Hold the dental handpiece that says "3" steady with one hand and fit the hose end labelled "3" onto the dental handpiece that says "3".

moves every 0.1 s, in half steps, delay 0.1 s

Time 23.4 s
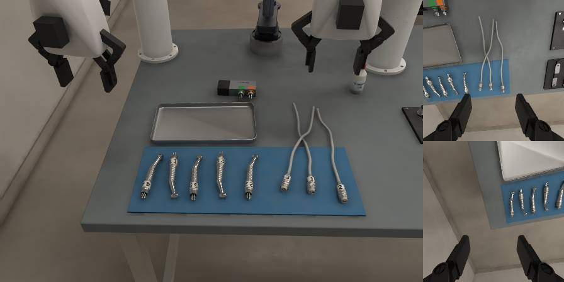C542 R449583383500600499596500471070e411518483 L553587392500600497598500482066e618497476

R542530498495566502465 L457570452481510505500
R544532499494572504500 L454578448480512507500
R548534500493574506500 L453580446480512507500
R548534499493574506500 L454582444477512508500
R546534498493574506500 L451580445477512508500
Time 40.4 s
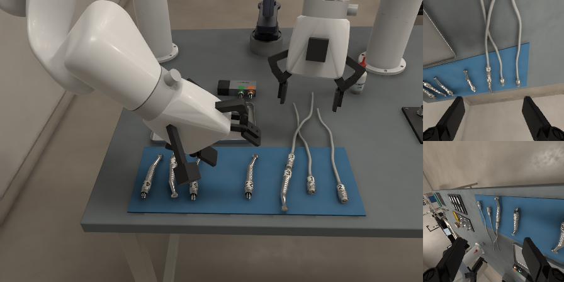C542 R509603361568573508427565521088e419545450 L545606392490594467595499470089e615497474

hold
hold
hold
hold
hold
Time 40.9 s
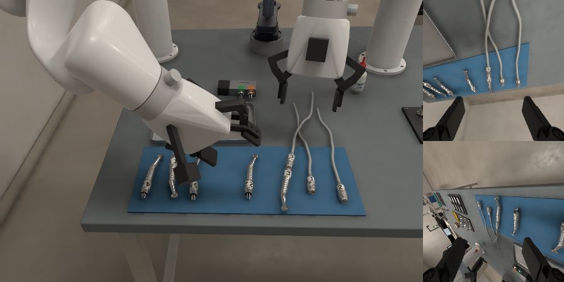C542 R509603361568573508427565521088e419545450 L545606392490594467595499470089e615497474

done
